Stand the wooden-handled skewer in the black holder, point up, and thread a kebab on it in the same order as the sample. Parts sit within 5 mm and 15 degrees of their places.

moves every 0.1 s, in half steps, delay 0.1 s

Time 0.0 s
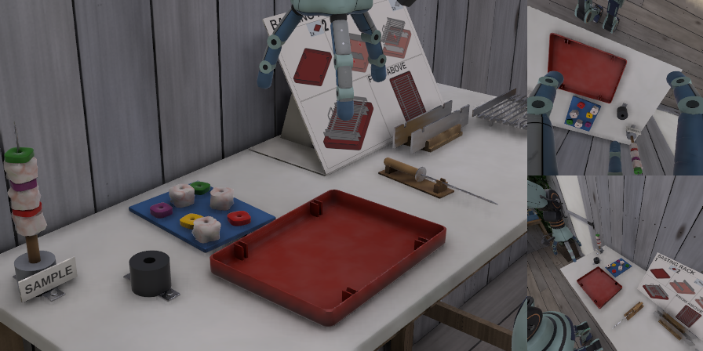C525 R522579486500600500422500438142t500418647i571541647m429541647e606493481

hold
B505500506
B516502521
B528504538
B536505549
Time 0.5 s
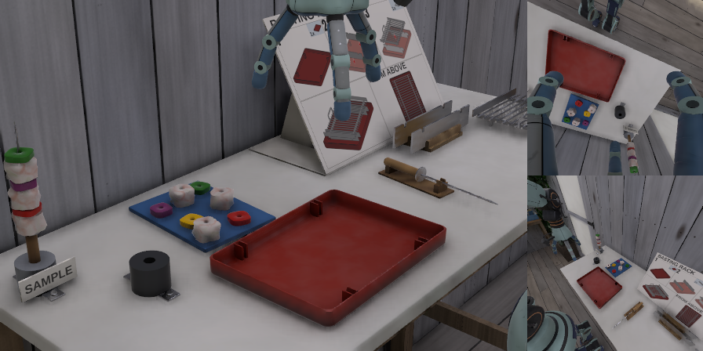C525 R518579485499600501426500433142t500418647i571541647m429541647e601493486

B537504549
B530503539
B515502520
hold
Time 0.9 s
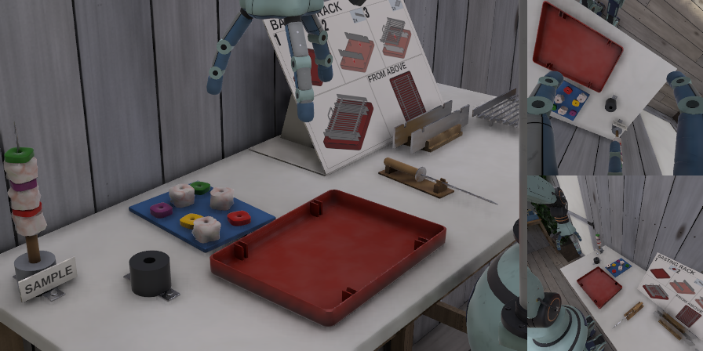C525 R507579485500600500434500425142t500418647i571541647m429541647e591493494

hold
hold
hold
hold
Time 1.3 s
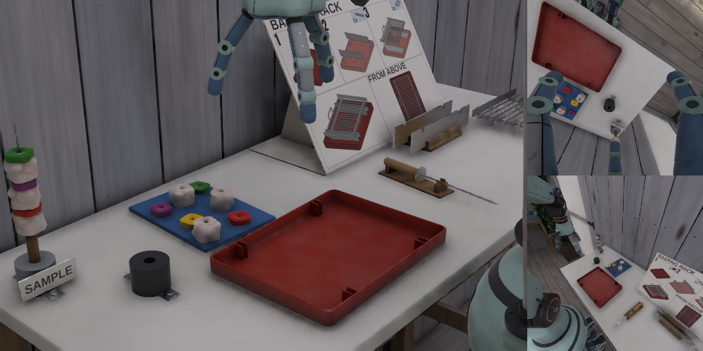C525 R508579483500600500433500425142t500418647i571541647m429541647e592493493

hold
hold
hold
hold
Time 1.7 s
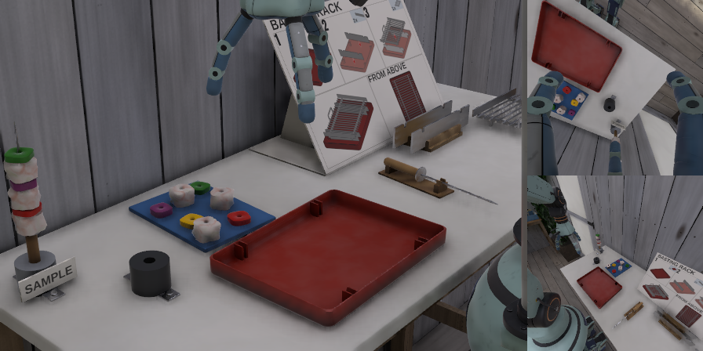C525 R508579483500600500434500425142t500418647i571541647m429541647e591493493

R506504511t500508500i493496500m507496500
R514510526t500512500i490494500m510494500
R524516547502502501500t500511500i490495500m510495500
R534522564t500508499i491495499m509495499
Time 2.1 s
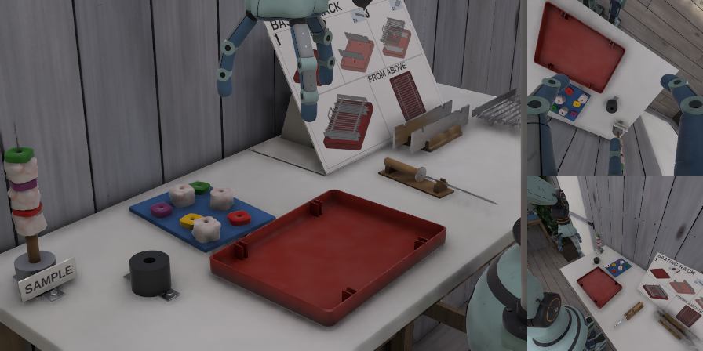C525 R511581489499600501433500426125t500429647i561535647m439535647e594493493

R542528579501502503500t500506500i491495500m509495500
R547530588503504504500t500505500i491494500m509494500
R549532594t500506500i490494500m510494500
R547534593504502502500t500507500i490494500m510494500
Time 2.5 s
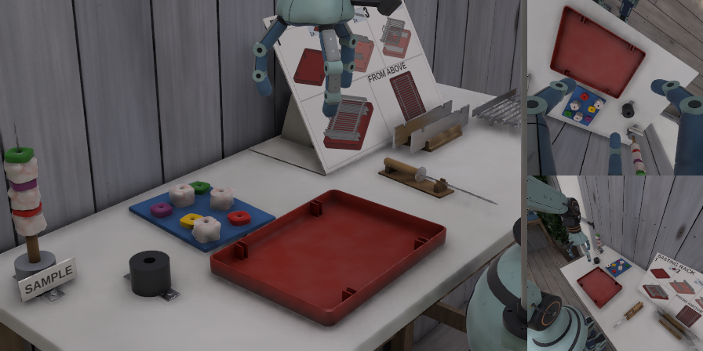C525 R521588508498600501432499427103t500437647i550529647m450529647e601493490

R547534593504504502500t500508500i490494500m510494500
R549534594504504500500t500508500i490494500m510494500
R551532594504504500500t500508500i490494500m510494500
R548532595t500508500i490494500m510494500
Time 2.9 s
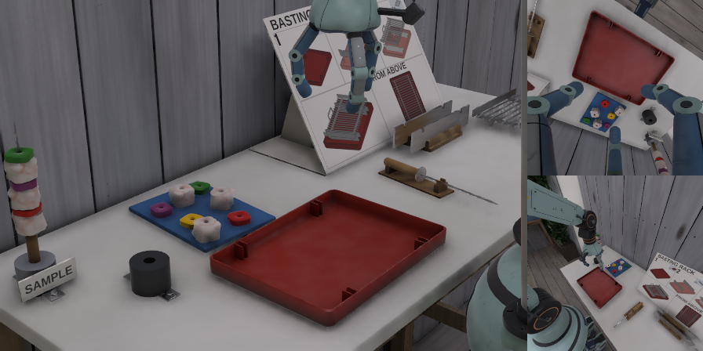C525 R532595528496600502430499429077t500447647i538522647m462522647e600493487

R546534595505502503500t500508500i495498500m505498500
R549536594505504503500t500512500i496498500m505498500
R551538594506504501500t500512500
R547540593t500503499i493496498m507496498
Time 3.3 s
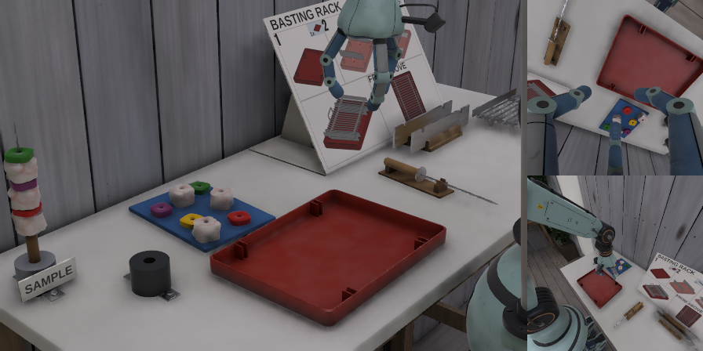C525 R542603549494600504428499430059t500460647i532518647m469518647e592493490

R544544589504502500500t500511497i482490494m517490494
R544550589504504502500t500505499i495497499m504497499
R543554587505504503500t500512498i492495497m508495497
R543558587506504501500t500498502i510506503m490505503
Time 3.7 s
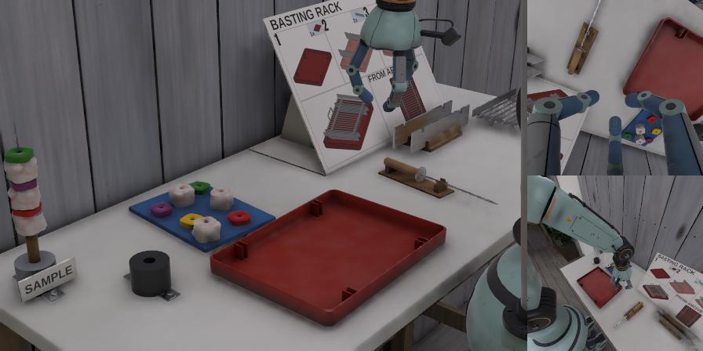C525 R552613568493600506427499432037t500469645i521512644m479512644e584495504

R542562584504504500500t500496502
R540564579504504500500
R535560572i504502501
R531552561504502502500t500499500
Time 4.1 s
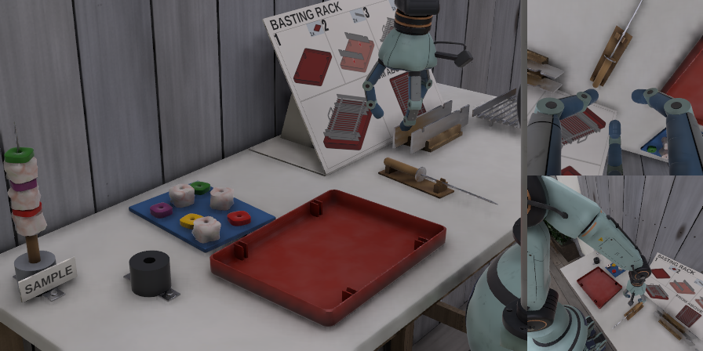C525 R561627585493599507425499434053t500466647i530517647m470517646e581502522

R523538546
R513524528
R507514514
hold
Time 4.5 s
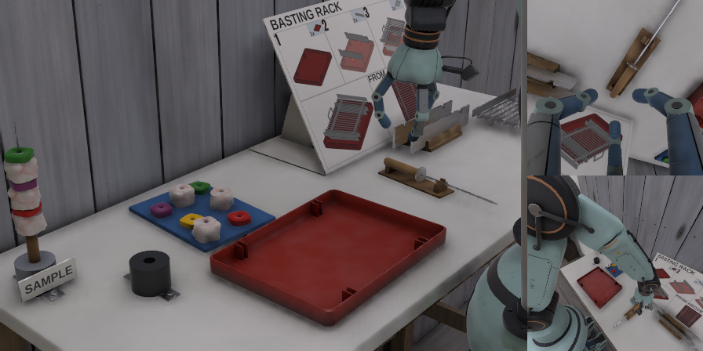C525 R565633592492599508425499434054t500465647i530517647m470517647e581506530

hold
hold
R499512493t500505500i495497500m504498500
R499526484
R499542478t500505500m504498500
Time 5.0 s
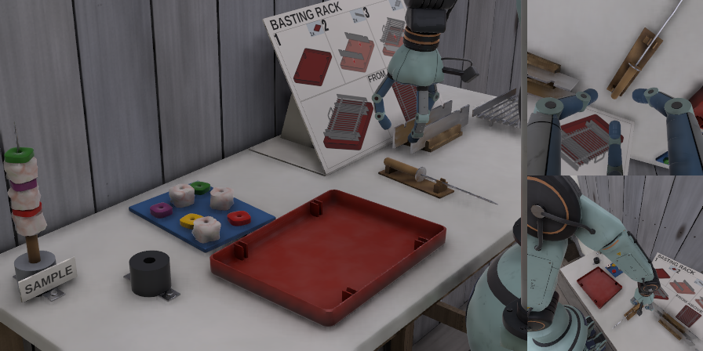C525 R565635591492599509425500434049t500468647i528516647m472516647e580506531

R499550473t500502500i499499500
R501550478t500504499i495497499m505497499
R501542489t500502500i498499500m503499500
R500536496t500504499i496498499m504498499
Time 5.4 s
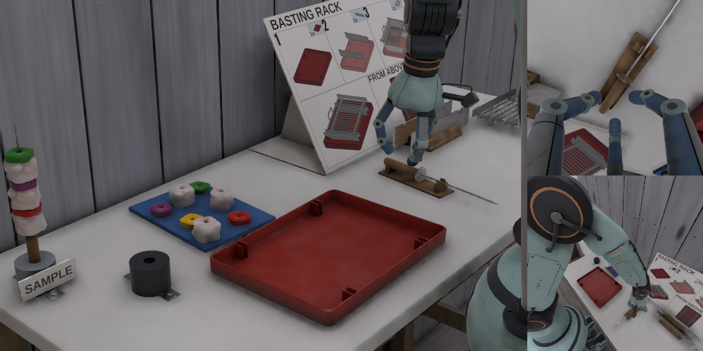C525 R565645587492599509425500434039t500472646i524514646m476514646e578510536

R500530500t500500501i499500500m500500501
R500518500i501500500
Rt500499500
hold
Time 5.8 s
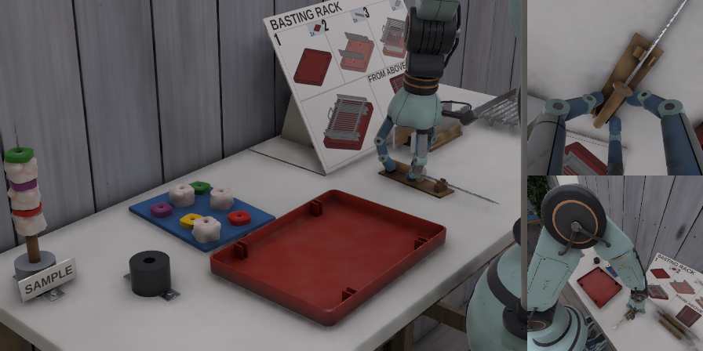C525 R565650587492599509425500434038t500473647i523513646m477513647e577512539

Rt500507500i495497501m506497500
Rt500512500i490495500m511494499
Rt500511500i490494500
Rt500504499i495497498m506496498
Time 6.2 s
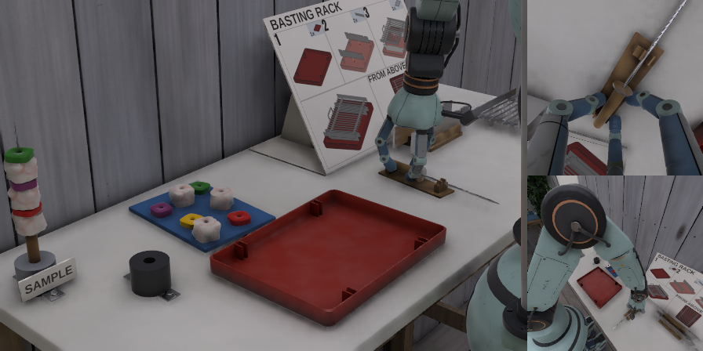C525 R565650587492599509425500434023t500481647i517510647m483510647e577512539

Rt500503497i496497497m505496497
Rm503496497
Rt500507497i496496498m504495498
Ri497496499m503496499
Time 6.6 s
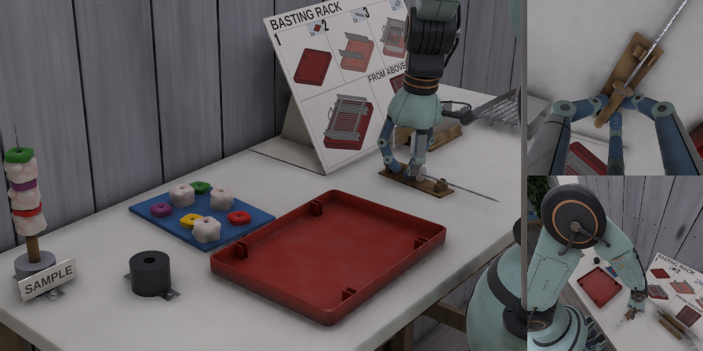C525 R565650587492599509425500434018t500481646i514509645m487509645e577512539

hold
R500498500
R500486500
R496472498t500506498i498495499m502495499
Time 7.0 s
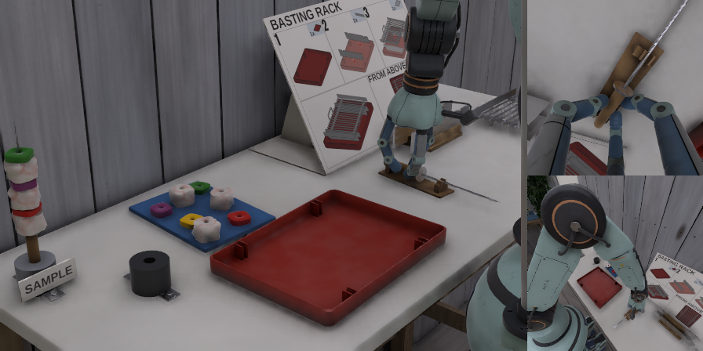C525 R565649586492599509425500434018t500481646i514509646m487509646e577512538

R474460494497502496500
R448458489494504495500
R421464480488508492500
R403474472485512491500
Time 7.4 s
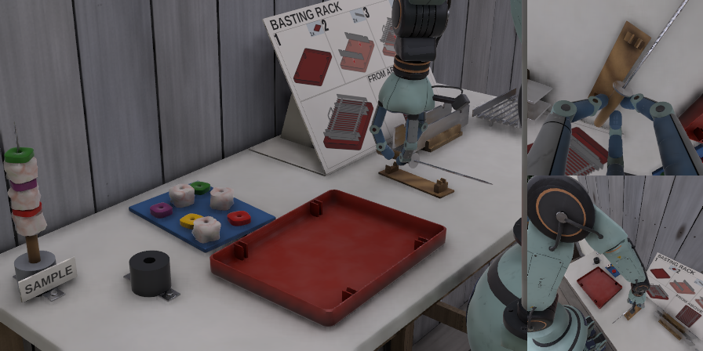C525 R557641585495600506423500436017t500481647i514508646m488508646e574509532

R401480462481516489500i499496499m501495499
R404482450476518491500
R412488439470518493500
R416490430468518494500
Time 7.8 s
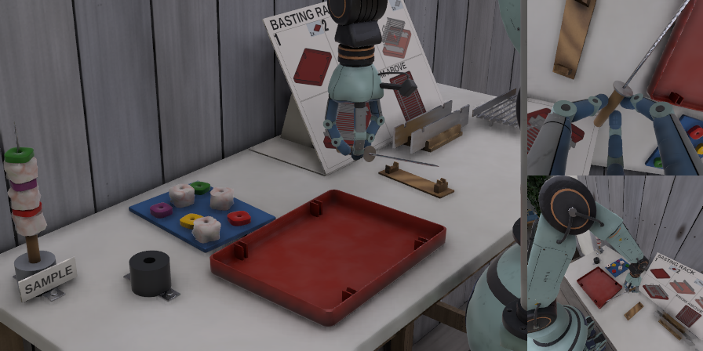C525 R536637575503600491416497446018t500481647i514508646m487508646e564512530

R422492426467520495500
R423492424465520495500
R423492424465520495500
R422492426465520495500
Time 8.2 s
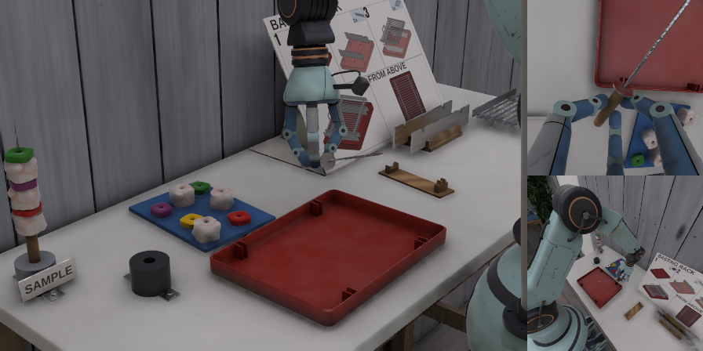C525 R518634558505594466409491460018t500481647i514508646m487508646e555517531

R422492426465520495500
R422494426465522495500
R424494427467522495500
R423494424467520495500
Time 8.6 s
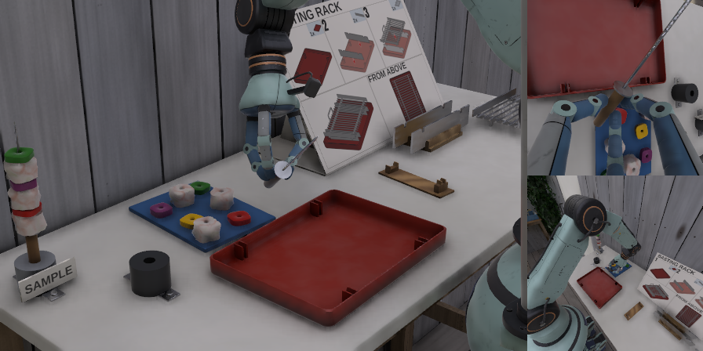C525 R501632541503583444403488477018t500481647i514508646m487508646e546524532

R423494424465522495500
R422494426465522495500
R422492426464522496500
R422492426466522497500
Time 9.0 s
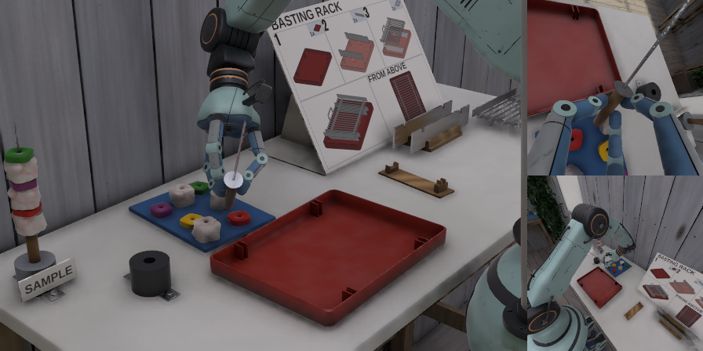C525 R484630523498567426401490494018t500481647i514508646m487508646e537532531

R422494426467522495500
R423496424465522495500
R430496432469522496500
R440496443473518496500
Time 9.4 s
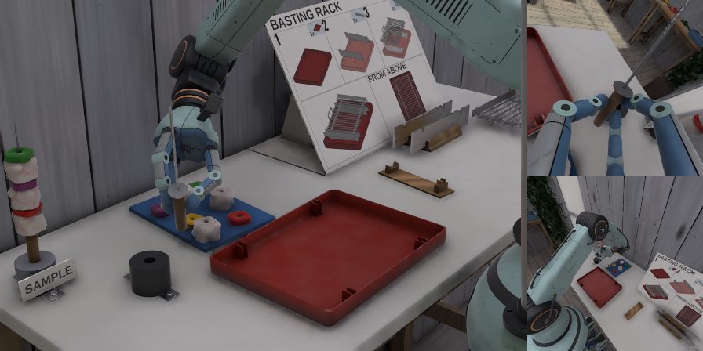C525 R468628506489547413401496511018t500481647i514508646m487508646e529540528

R455496459479514497500
R470498475487510499500
R486500487493506501500
hold
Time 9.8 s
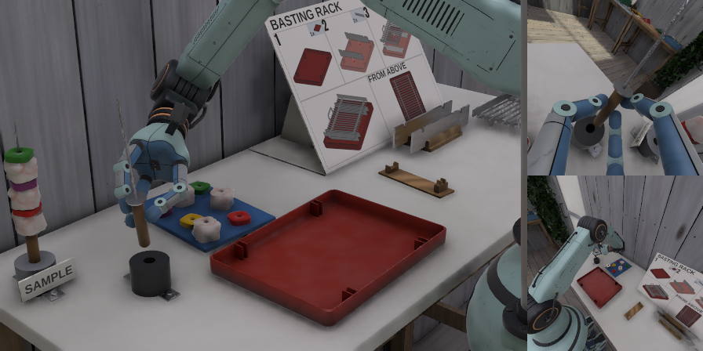C525 R459627498483537409402500519018t500481647i514508646m487508646e526544526

hold
R499500502
R499500502500502500500
R501506503
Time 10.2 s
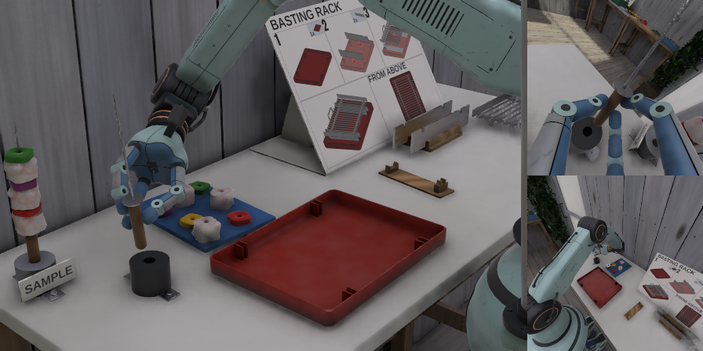C525 R459627498482536408402500520018t500481647i514508646m487508646e526544527

R505514504503500499500
R506520505505500498500
R508524506505500498500
R507522503
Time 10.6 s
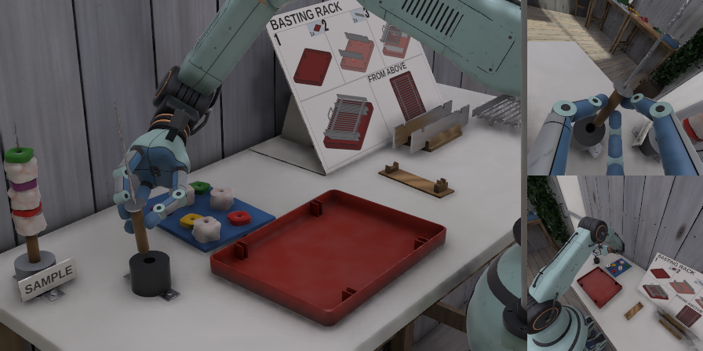C525 R460630499481538409402500520018t500481647i514508646m487508646e525545527

R504516500
R501512498496500500500
R500510500490500502500
R500510504486500502500
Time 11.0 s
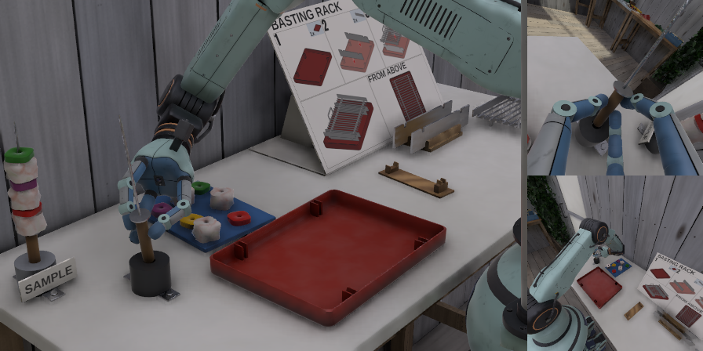C525 R461634499482536409402501520018t500481647i514508646m487507646e524548528

R503510508483500503500
R502508510482502505500
R501506507485502504500
R500504504490500502500
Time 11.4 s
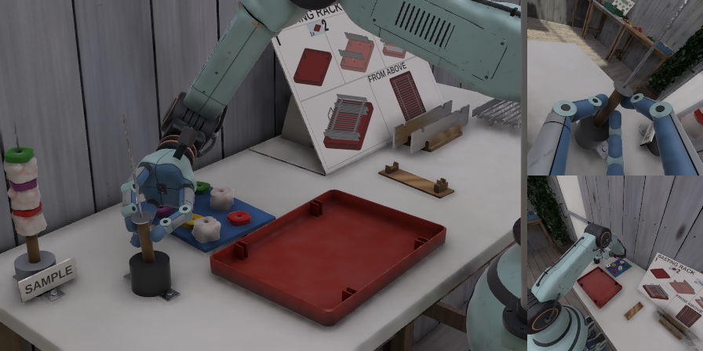C525 R461635501480525405402501521018t500481647i514508647m487507646e523555532

hold
hold
hold
R502506501496500500500
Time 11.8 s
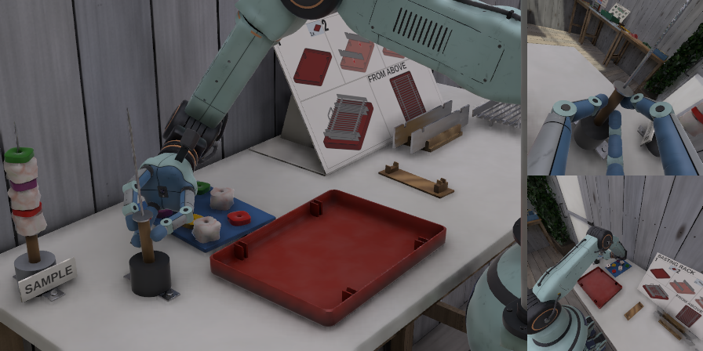C525 R461636501480522404402501520018t500481647i514508647m487507646e523557532

R501512503493500501500
R500514504493500501500
R500514504495500502500
hold
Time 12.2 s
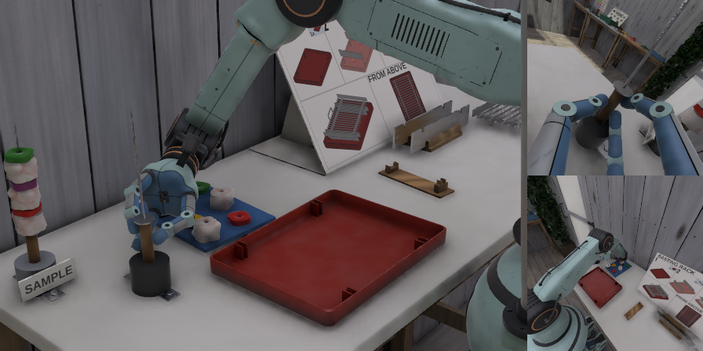C525 R461638502480518404402501520018t500481647i514508647m487507646e522561533

hold
Rm499497499
hold
Rt500505499i499497499m499498500
Rt500502499i500499499m500499500
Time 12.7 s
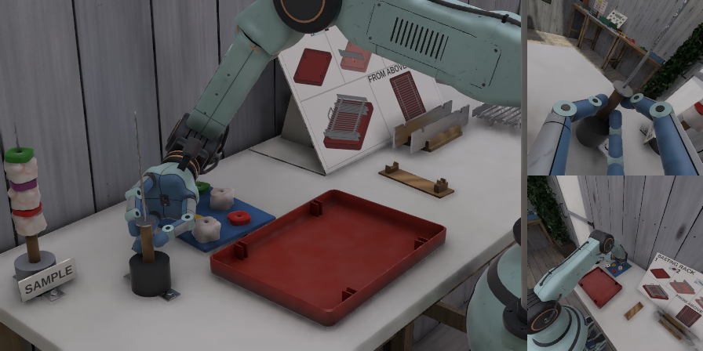C525 R461638502480517403402500520017t500481647i514508647m488508646e522562533

R500498500t500499500i501501500m499500500
R499496502t500497499i503502500m497501500
R499494502t500495499i505502500m495502500
R500494504t500493499i507503500m491505500
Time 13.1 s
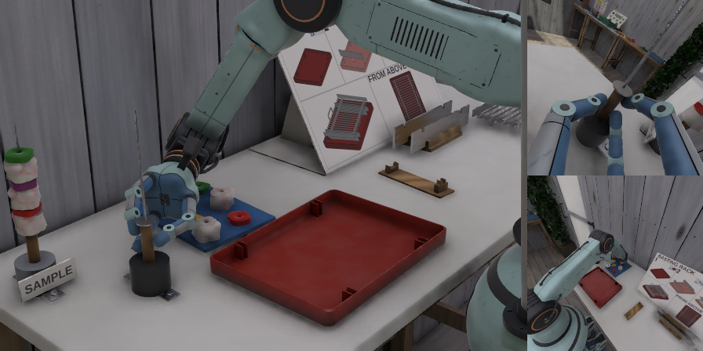C525 R461638502480517403402501520021t500478647i516510646m487508646e522561534

R503494508t500496500
R504496515t500500501
R504496524t500502500m498501500
R504496529m499500501
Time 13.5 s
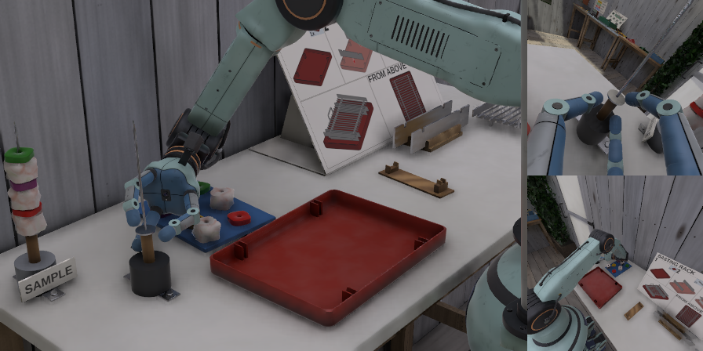C525 R462637505480517403402501520035t500474647i522512646m479513646e523561535

R505498527
R505500518
hold
hold
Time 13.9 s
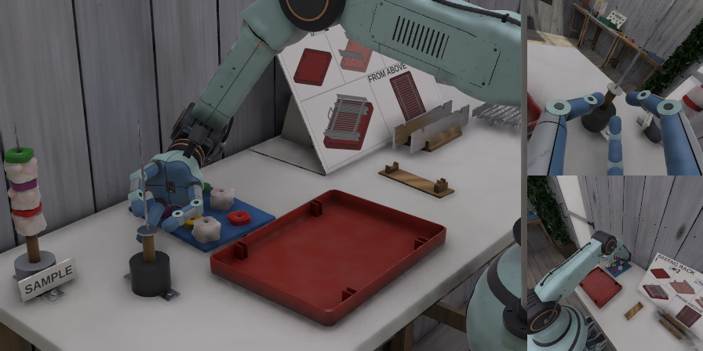C525 R463636510480517403402501520034t500475646i522512646m478513647e524562537

hold
R501494512
R505488527t500494500i505503500m495503500
R511478543506502496500t500491500i508505500m492504500
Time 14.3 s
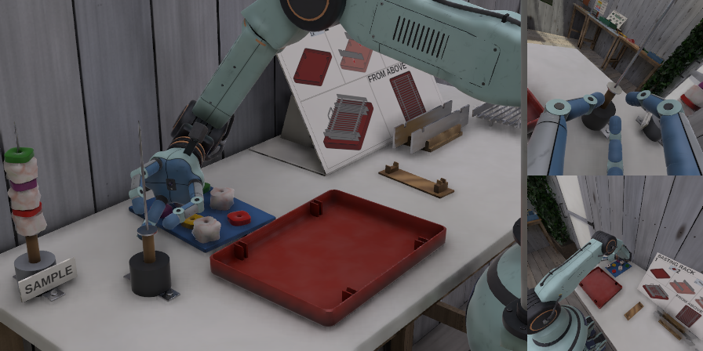C525 R463635512480517403402501520037t500474646i523513646m477513647e525562538

R517470552514504493500t500492500
R520466551522506491500
R522466548528508487500
R522466543533508487500
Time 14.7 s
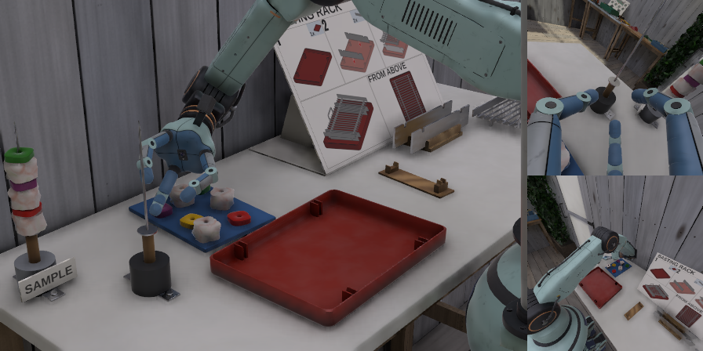C525 R467629523477533408403504525052t500466647i530517647m471517647e532550540

R520468542533508487500
R519476540534508485500
R517482539534508485500
R516486536534508485500
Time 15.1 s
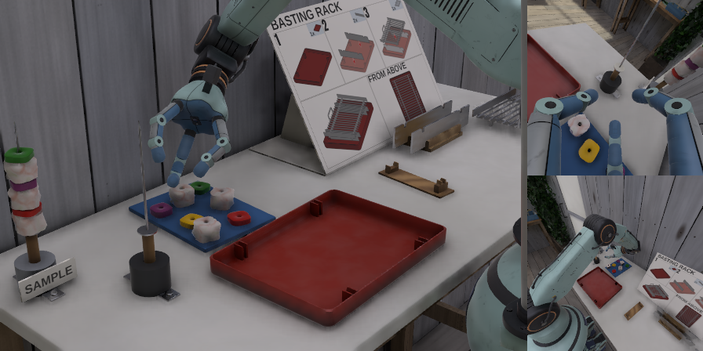C525 R472624533476557421406507533053t500466647i530517647m470517647e539536537

R517494534532508484500
R516502532532508484500
R515508529534508485500
R514512526534508485500
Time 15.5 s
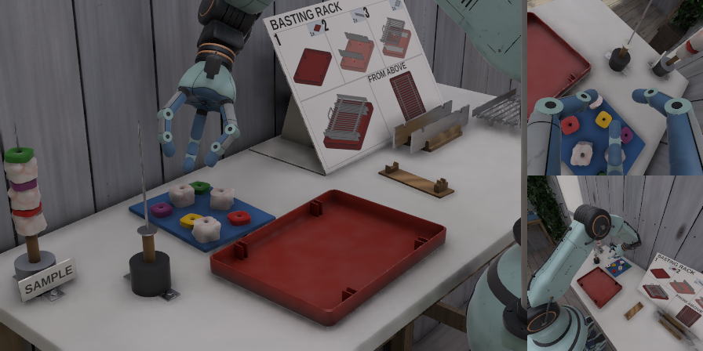C525 R475625541480577439409509541053t500466647i530517647m470517647e543527532

R512516526533508487500
R511518527533506487500
R511516527534508485500
R512518526534508485500
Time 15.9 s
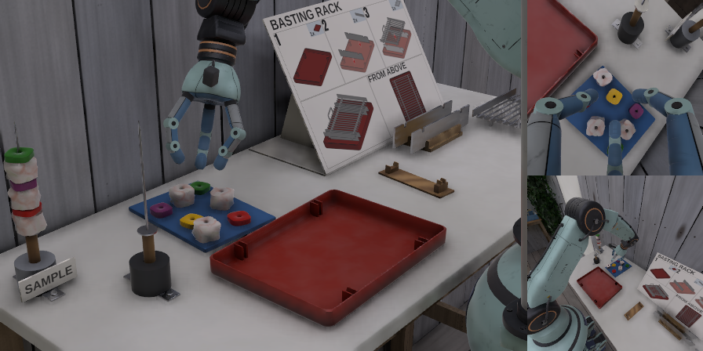C525 R478629547485591461413507549053t500466647i530517647m470517647e544523528

R512518526534508485500
R514518526534508485500
R513518524533508487500
R509516522530508488500
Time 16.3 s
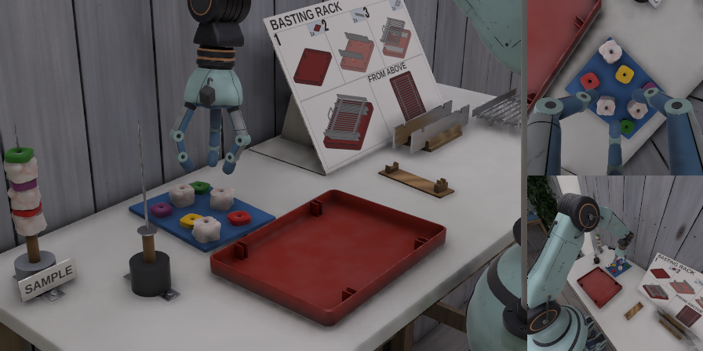C525 R481633554494599484417503555053t500466647i530517647m470517647e544521524

R509514519526506488500
R507510514518504491500
R505506509511504494500
R502502505507502499500
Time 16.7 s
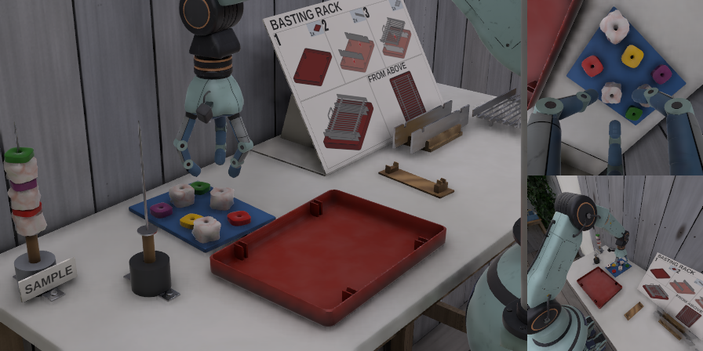C525 R483635557500600499419501559053t500466647i530517647m470517647e542521522

hold
hold
hold
R504510500
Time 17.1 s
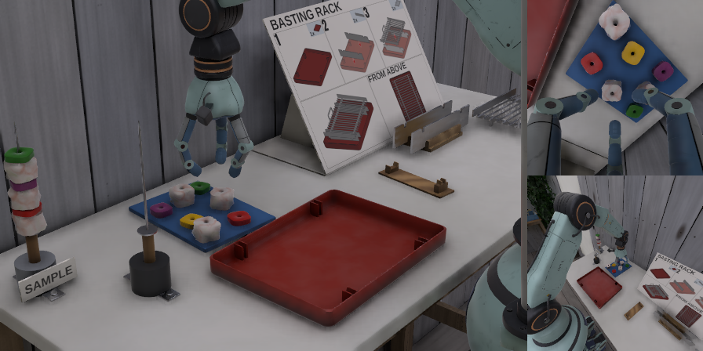C525 R483635558500600500419500559053t500466647i530517647m470517647e543520522

R506522501
R506536501
R505544503
R504540502
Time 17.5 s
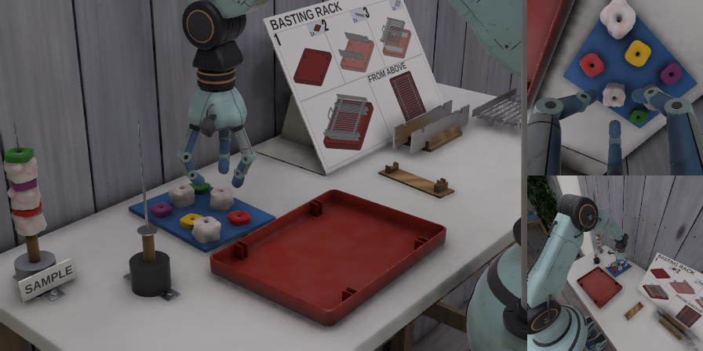C525 R484642558500600500419500559053t500466647i530517647m470517647e541523523

R502532501
R500526500
R500518500
R501510498
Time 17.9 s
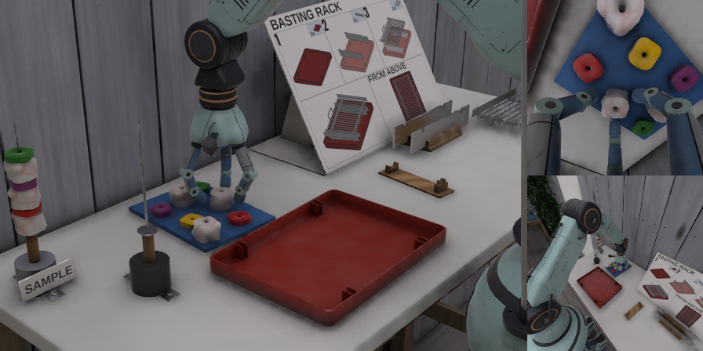C525 R484648558500600500419500559053t500466647i530517647m470517647e538526525

hold
hold
Rt500506500i495497500m506497500
Rt500512500i490494500m511494500
Rt500512500i490494500m511494500
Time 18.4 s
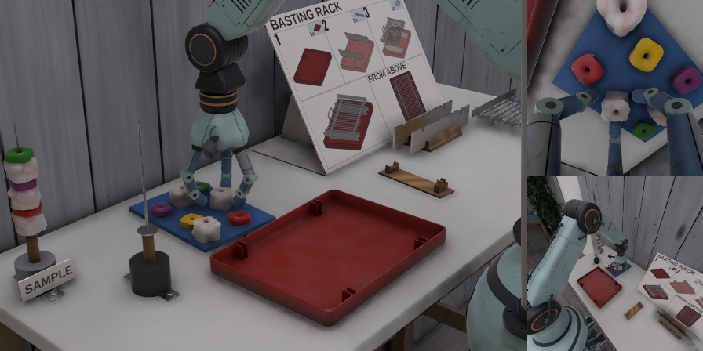C525 R484649558500600500419500559047t500469647i527516647m473515647e538526525

Rt500502499i497498499m504498498
Rt500504498i494496497m506496497
Rt500506497i492495496m508495496
Rt500506498i492496497
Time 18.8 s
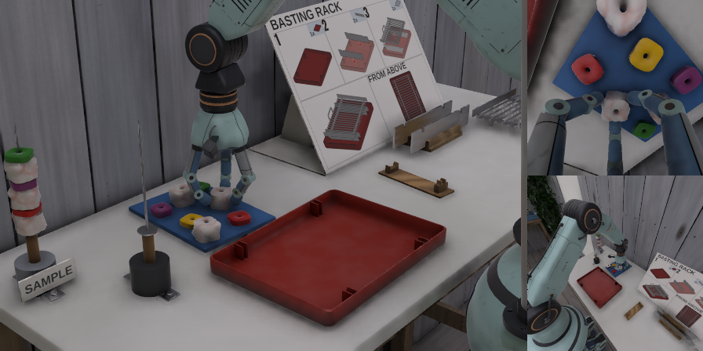C525 R484649558500600500419500559036t500474646i523513646m478512646e538526525

Rm507496497
hold
hold
R500486500
R500470500
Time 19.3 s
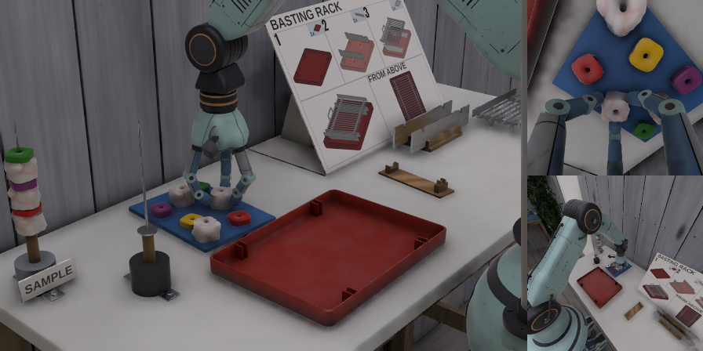C525 R484647558500600500419500559035t500474646i523513646m479512646e539526524

R498450499
R496432494
R491418476
R484412459
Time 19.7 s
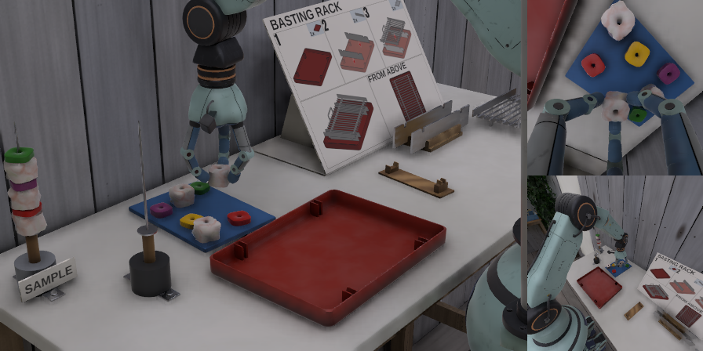C525 R483633556499600500419499559035t500475646i523513646m479512646e544519520

R477414445
R475418440
R475420440
R475418440
